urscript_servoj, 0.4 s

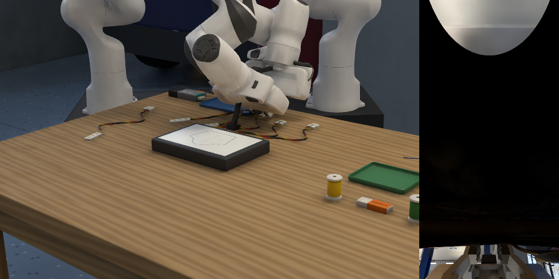R joints 16 43 22 93 33 64 56, 524 98 21, -55 46 -69, -65 -76 0, 28. L joints 25 13 13 143 69 -1 -73, 503 117 24, 33 -28 -90, -65 -76 0, 27. Camera 2221 7 520, -95 -2 -32, -1 100 -3
servoj([0.2761, 0.7548, 0.3901, 1.6237, 0.5673, 1.1205, 0.9696]) # right
rq_move(167) # right
servoj([0.4423, 0.2193, 0.2188, 2.4962, 1.2056, -0.0245, -1.2693]) # left
rq_move(167) # left

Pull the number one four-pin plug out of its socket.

servoj([0.2774, 0.7603, 0.3891, 1.6215, 0.5664, 1.1170, 0.9673]) # right
servoj([0.4292, 0.2345, 0.2319, 2.4865, 1.2314, -0.0280, -1.2963]) # left
rq_move(168) # left
